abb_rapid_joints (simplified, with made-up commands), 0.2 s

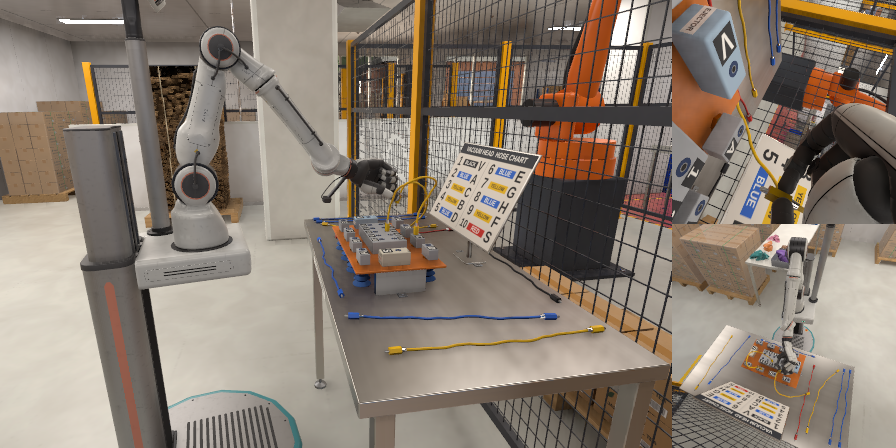R joints 0 9 133 -5 -36 -57, 693 -8 1077, 75 -49 -44, 52 85 -4, 0, tips 25 54 154, 27 81 157, 9 64 89, -15 62 79, -32 59 72. Torso joints 588. Base. Camera 87 -1170 1368, 30 91 -28, 95 -32 -1
MoveAbsJ [0.3,9.3,133.0,-5.4,-35.6,-56.7], v10, fine, tool0;
g_MoveTo 0.0;
Set_thumb [25.0,53.7,154.4];
Set_index [27.2,81.0,156.9];
Set_middle [9.2,63.7,89.1];
Set_ring [-14.8,61.6,79.4];
Set_little [-31.5,59.4,71.9];
Set_torso [587.9];
Set_base [0.0,0.0,0.0];

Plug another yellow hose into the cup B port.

MoveAbsJ [-3.7,12.3,133.3,17.6,-42.7,-71.4], v500, fine, tool0;
g_MoveTo 0.2;
Set_thumb [29.1,76.7,140.4];
Set_index [30.4,58.9,144.0];
Set_middle [9.1,63.7,89.2];
Set_ring [-15.1,61.8,79.4];
Set_little [-31.5,60.2,71.1];
Set_base [0.2,-0.1,0.0];
